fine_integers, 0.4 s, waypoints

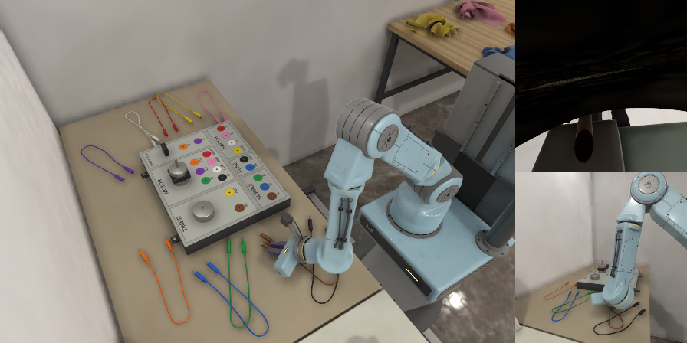R 505 -96 15, 43 -72 -54, 85 52 -1, 11. Base. Camera 795 354 918, -32 -59 -74, -87 49 -2
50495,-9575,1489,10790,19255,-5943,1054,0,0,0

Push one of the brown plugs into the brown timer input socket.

51466,-10481,5953,13752,20718,-5185,0,0,11,1
